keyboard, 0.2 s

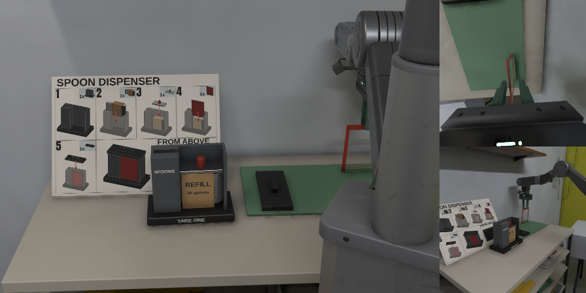R 373 566 1320, 0 100 0, -4 0 100, 26. Base. Camera 715, 0 43 90, 100 0 0

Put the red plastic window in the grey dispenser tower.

> f11 x1
